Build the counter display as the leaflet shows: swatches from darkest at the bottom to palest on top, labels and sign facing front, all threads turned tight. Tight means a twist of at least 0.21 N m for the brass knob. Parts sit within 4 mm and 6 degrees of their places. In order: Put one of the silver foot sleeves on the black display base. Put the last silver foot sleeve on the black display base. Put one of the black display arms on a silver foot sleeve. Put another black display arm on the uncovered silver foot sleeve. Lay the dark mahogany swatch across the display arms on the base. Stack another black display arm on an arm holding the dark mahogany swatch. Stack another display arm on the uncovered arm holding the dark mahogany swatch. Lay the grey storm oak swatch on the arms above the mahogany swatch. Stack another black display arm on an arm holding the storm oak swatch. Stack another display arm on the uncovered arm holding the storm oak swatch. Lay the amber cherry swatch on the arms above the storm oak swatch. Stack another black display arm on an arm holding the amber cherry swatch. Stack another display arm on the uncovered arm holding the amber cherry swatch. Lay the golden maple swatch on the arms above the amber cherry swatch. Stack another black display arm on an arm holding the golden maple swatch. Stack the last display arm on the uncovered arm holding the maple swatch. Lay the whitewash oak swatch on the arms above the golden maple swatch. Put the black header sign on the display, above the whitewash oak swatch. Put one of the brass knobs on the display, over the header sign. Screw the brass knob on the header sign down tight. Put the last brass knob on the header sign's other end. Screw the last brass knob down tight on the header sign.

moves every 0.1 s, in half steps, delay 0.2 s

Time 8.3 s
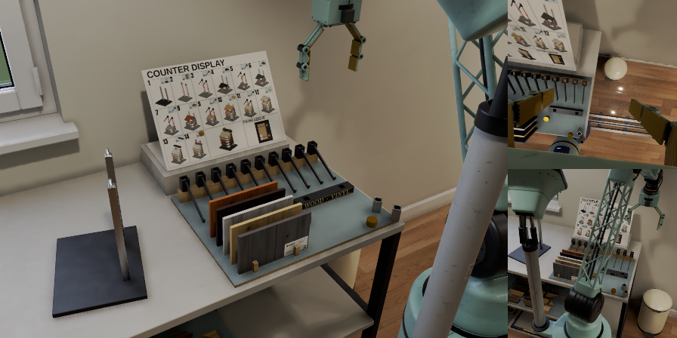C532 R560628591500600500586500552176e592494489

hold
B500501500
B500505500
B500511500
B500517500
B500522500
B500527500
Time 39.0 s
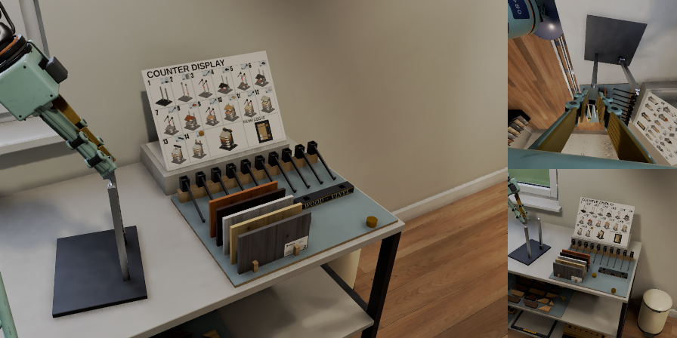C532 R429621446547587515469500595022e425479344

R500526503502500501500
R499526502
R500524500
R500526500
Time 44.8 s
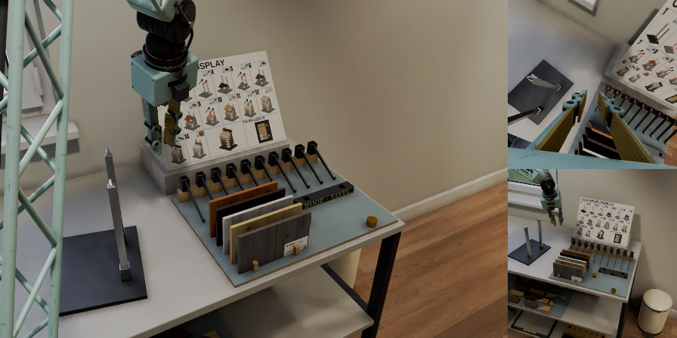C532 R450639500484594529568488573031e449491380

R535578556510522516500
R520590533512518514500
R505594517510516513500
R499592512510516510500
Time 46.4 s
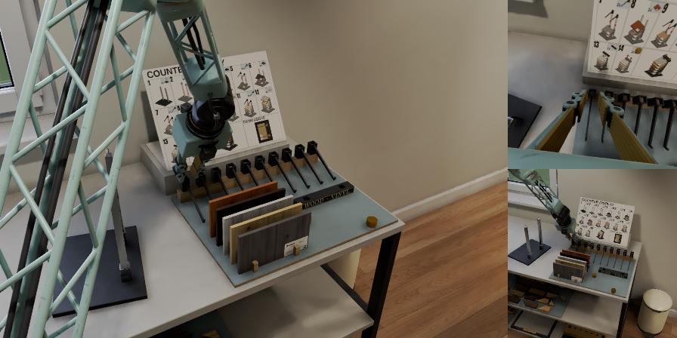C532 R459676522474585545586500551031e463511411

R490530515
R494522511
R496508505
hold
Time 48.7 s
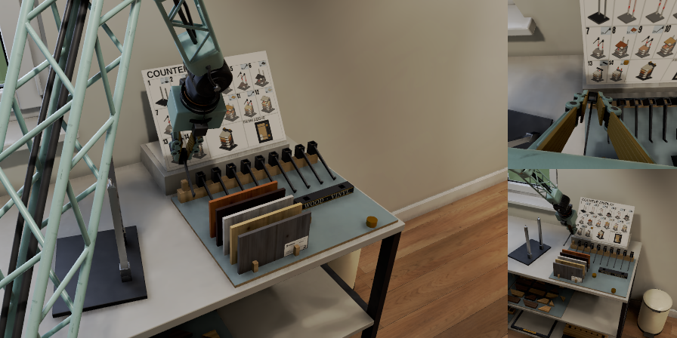C532 R456658525473585545593510536022e459505403

R486432482481532511500
R485438480481532508500
R483442476481532505500
R480446474481532505500
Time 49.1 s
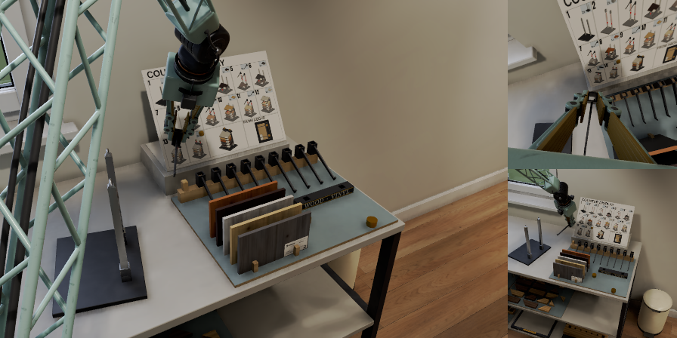C532 R453643522474588541597523511022e456499395

R477450472480532502500
R477454472482534501500
R475456467481534498500
R476462466484534495500
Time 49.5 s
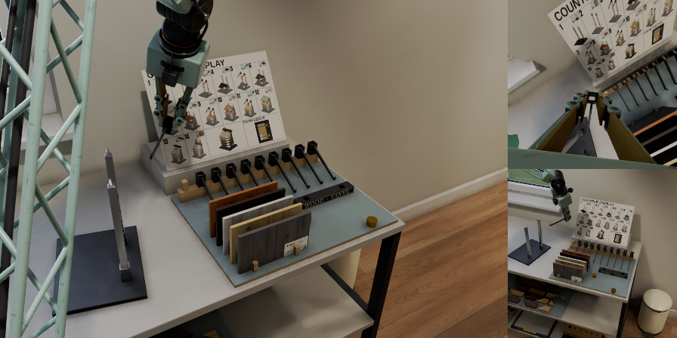C532 R450631517480592535595526485022e451494387

R471466465485534493500
R470468464485536493500
R470470461486536492500
R469472458489534489500
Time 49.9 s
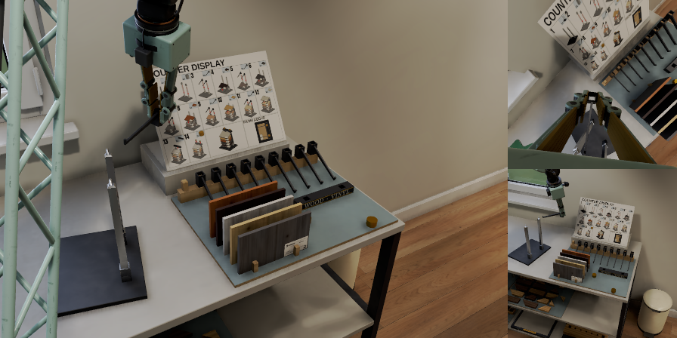C532 R444623510490595529589522459022e444490380

R468478457490534487500
R468480457491536485500
R466480456495536483500
R465480454498534483500
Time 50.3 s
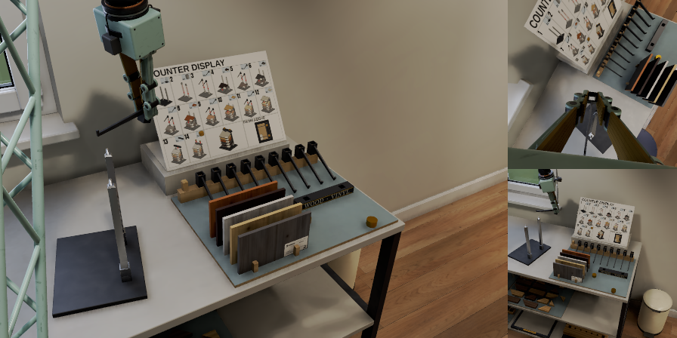C532 R438617502503597523576512437022e438488374

R463482450501534483500
R461486449502534481500
R459492445505532481500
R456496443506530479500
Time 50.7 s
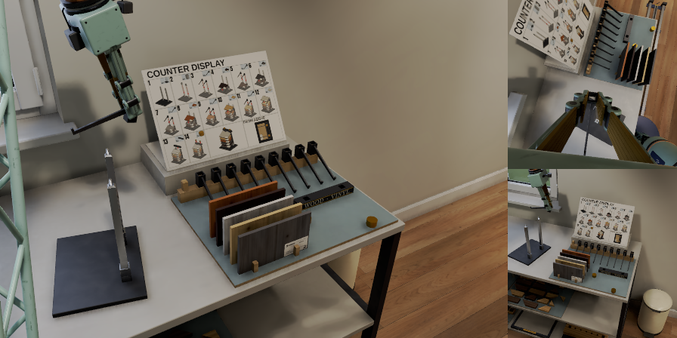C532 R431612493519596520559505419022e430485368

R458512444506526479500
R461530452504524478500
R476542469501520483500
R488542483499514489500
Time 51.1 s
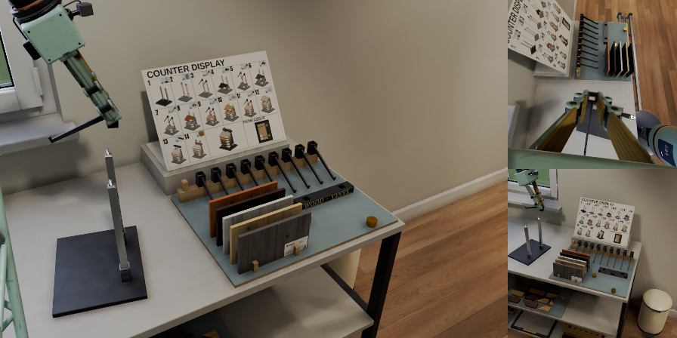C532 R422612481537591519540503409022e423484363

R497534495497508495500
R498522499
R500508500
hold
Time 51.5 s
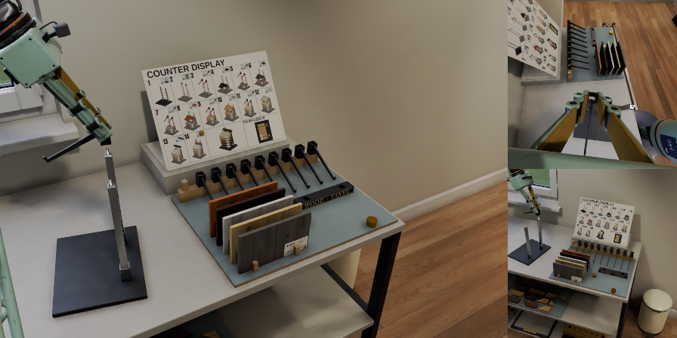C532 R419620477548586516531500405022e416487369

hold
hold
R500510500
R502520501
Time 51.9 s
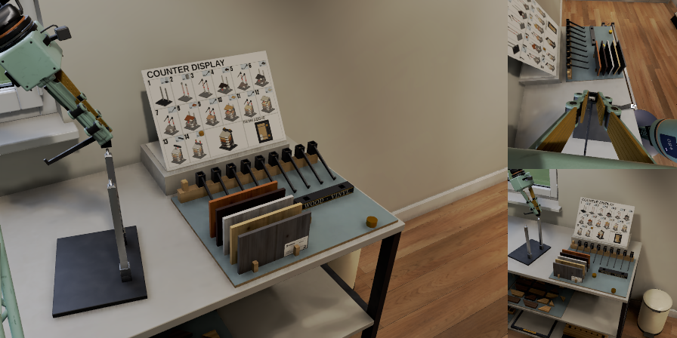C532 R419621477548587515530500405022e416487370

R502526501
R500524500
R498524499
R500528500
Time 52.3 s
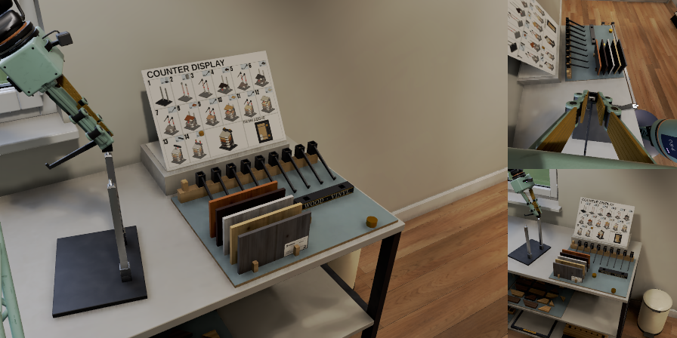C532 R420624477548586515530500405022e415488371

R500542500
R500556500
R500576500
R500590500
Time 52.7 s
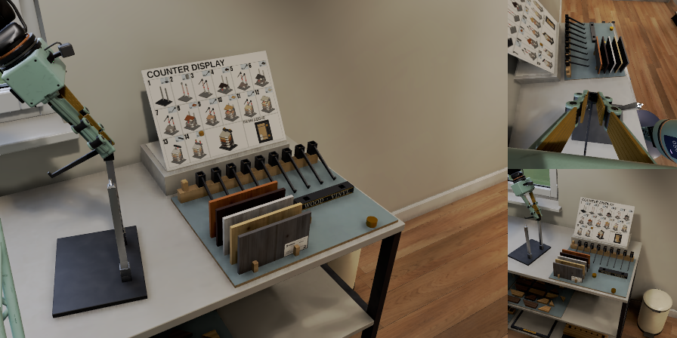C532 R419630477548586515530500405022e414490374

R500598500
R498598499
R500598500
R500598500
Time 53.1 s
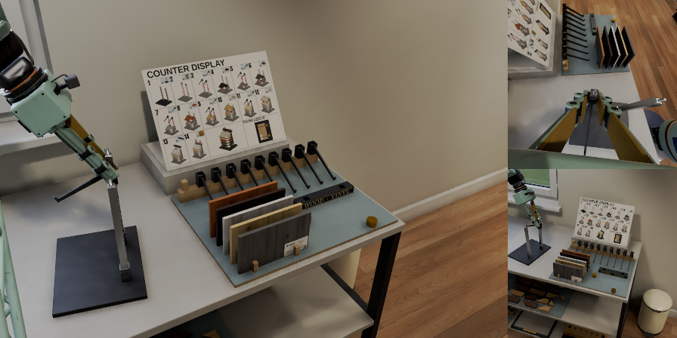C532 R419648477549586515530499405022e410495384

R500594500
R498586499
R500570500
R500554500
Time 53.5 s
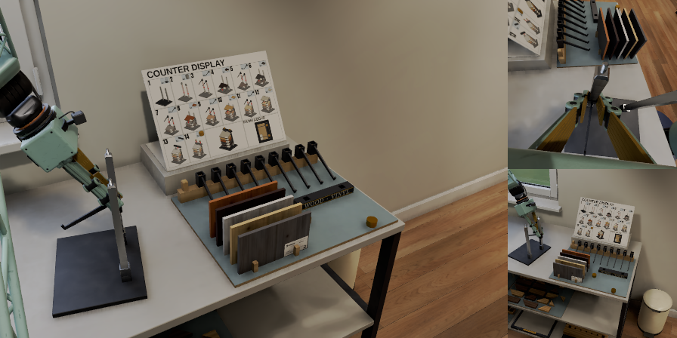C532 R419669477549586514530499405022e405503397

R500536500
R500526500
hold
R500502500
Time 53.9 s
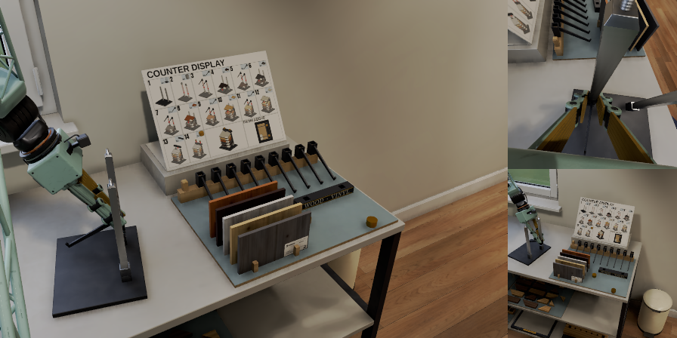C532 R419681477548586515530500405022e402509404

hold
R500502500
R500500500
hold
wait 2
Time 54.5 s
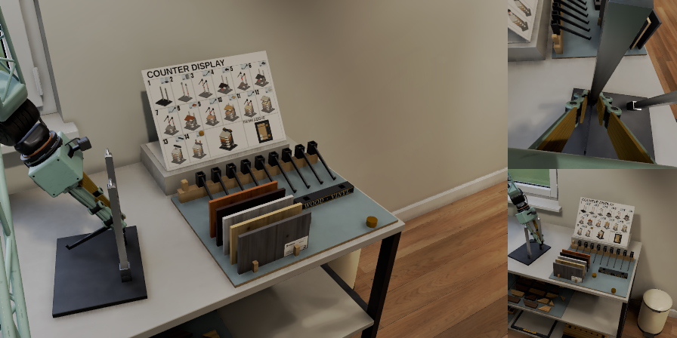C532 R419682477548586515530500405022e402510405

R500500500500500500510
R500500500500500500509
hold
hold
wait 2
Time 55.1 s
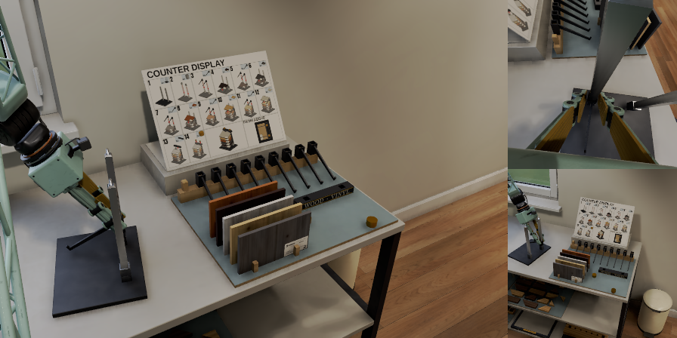C532 R419682477548586515530500405031e402510405

R490484497
R479464494502498501500
R466436489499490504500
R458418485497480508500
R454402484496474512500
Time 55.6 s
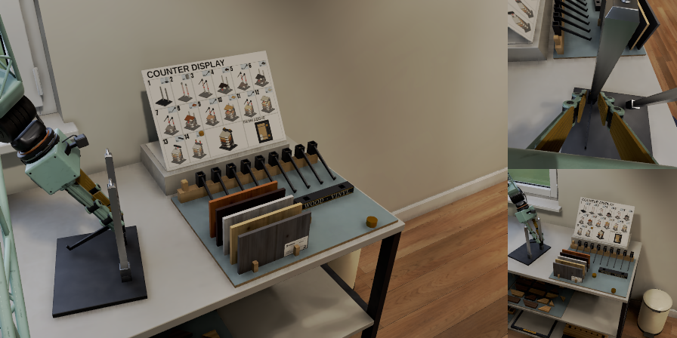C532 R417679477548587516531500405031e402508402

R455396486495470513500
R460392486493468515500
R464390487493466515500
R472390491496464515500
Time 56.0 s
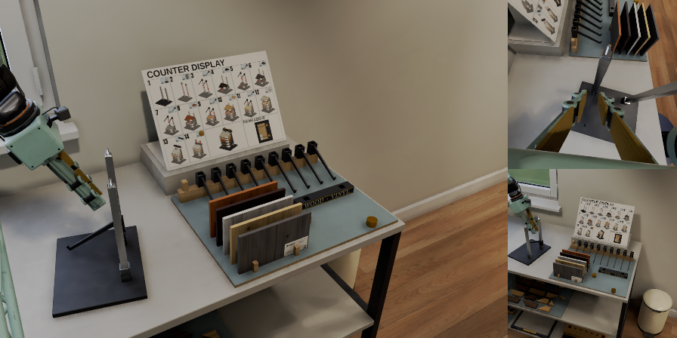C532 R408660474538590522547501412031e407495384

R478392496498462516500
R485392496499462514500
R493394499502462514500
R502396504504464511500
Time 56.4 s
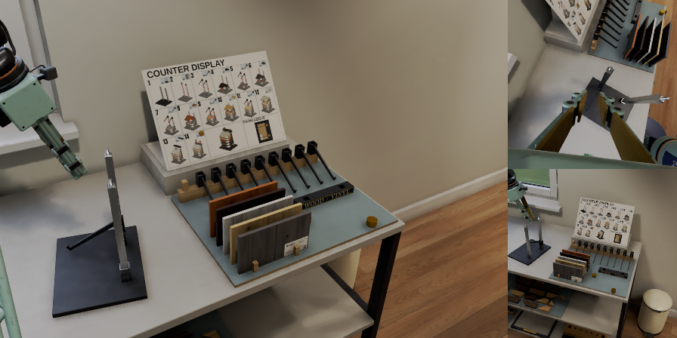C532 R402637472523593528568505427031e417485363

R517404514507466511500
R536428528505470509500
R556456542503472505500
R572494557500472503500
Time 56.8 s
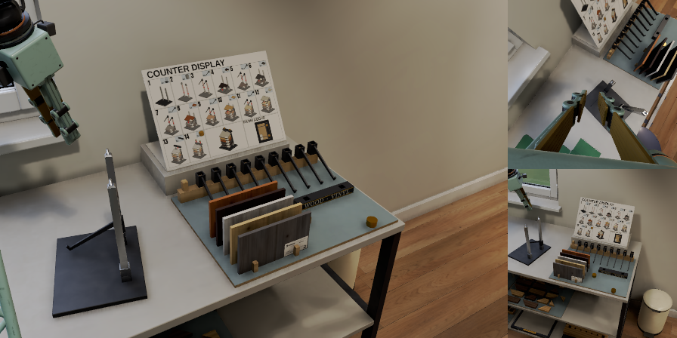C532 R402616472507593535584513447031e427479345

R583524562499472502500
R589548565497470500500
R584558561500468500500
R581562558503466500500
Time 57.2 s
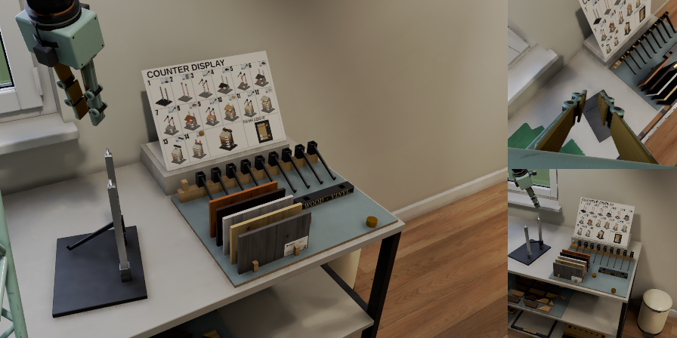C532 R416612482497594535593516466031e433479349

R580568557506466499500
R578568556507468498500
R580570557510468497500
R578568556511470499500
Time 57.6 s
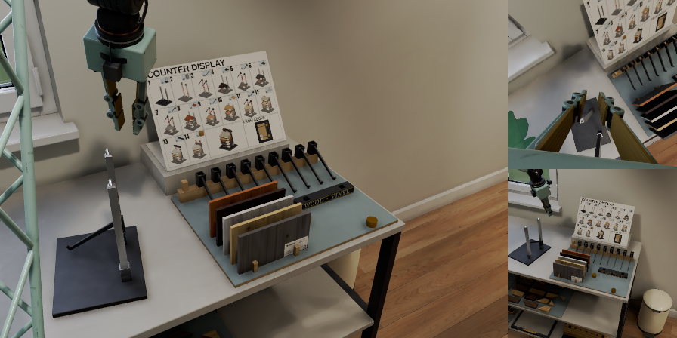C532 R433624494487594533598518490031e441484366

R578566556514472498500
R577568558515472497500
R578568556517472495500
R575568556518476494500
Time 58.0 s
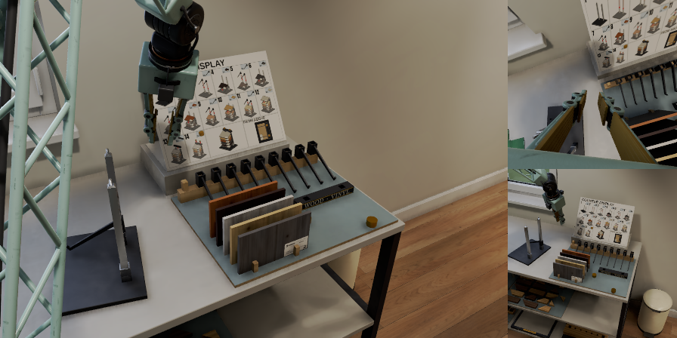C532 R449638506479592534598517513031e451492383

R575568556519478492500
R574572558517480491500
R571574558517480491500
R561572555516482492500
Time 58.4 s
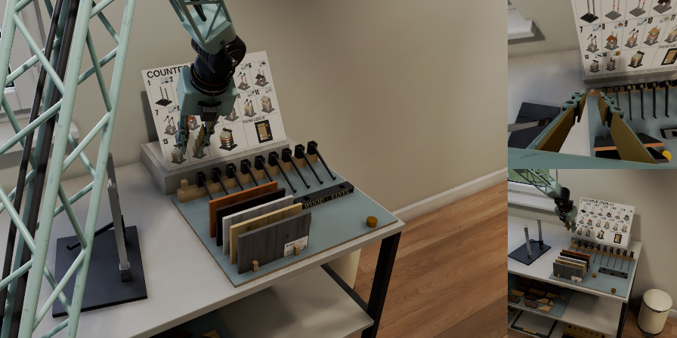C532 R465652518475589539593512534031e462502397

R552568551515486491500
R535558543512490491500
R517546534509492495500
R504532518505496497500
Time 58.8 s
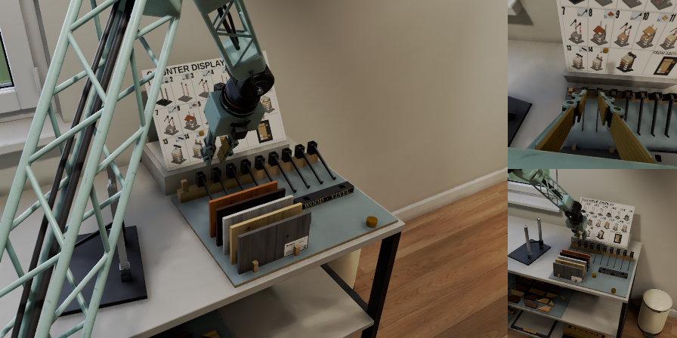C532 R479667529473586543588504547031e473514410

R497520510
hold
hold
hold
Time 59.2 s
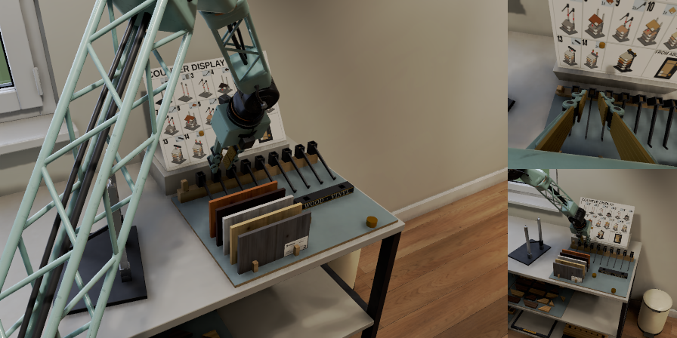C532 R481674534473585545586500551031e476519416

hold
hold
R494516508
R489530514501500498500
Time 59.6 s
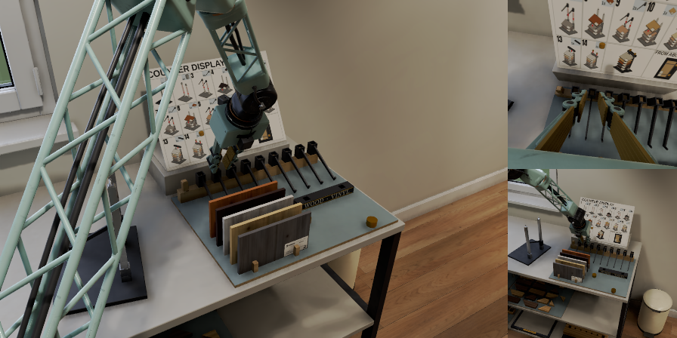C532 R481674534474585545586500551031e475519416

R487542520
R488536519
R489530517
R491520511
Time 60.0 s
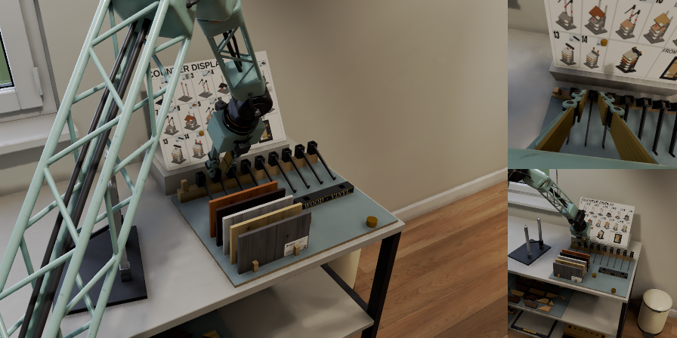C532 R479680537474585545586499551031e475522420

R496510505
hold
hold
R500500500500502500478
